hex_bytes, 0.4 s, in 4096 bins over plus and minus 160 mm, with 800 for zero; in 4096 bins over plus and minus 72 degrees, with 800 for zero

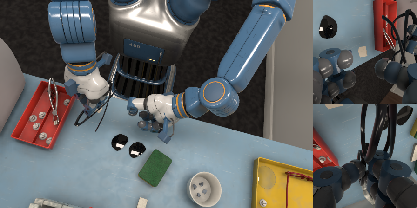R -88 543 212, 5 94 -33, 81 -23 -54, 0, tips 0 -11 115, 15 9 120, -15 9 120. L 35 567 192, -75 66 0, -65 -74 20, 23, tips 0 23 108, 15 -22 109, -15 -22 109. Camera 719, 13 92 37, 99 -14 0

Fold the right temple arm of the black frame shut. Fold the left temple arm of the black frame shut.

89977A7E69C4835B00FF48008008008008008008008008007896D57C59AD7C6971D02800800800800800800800800800
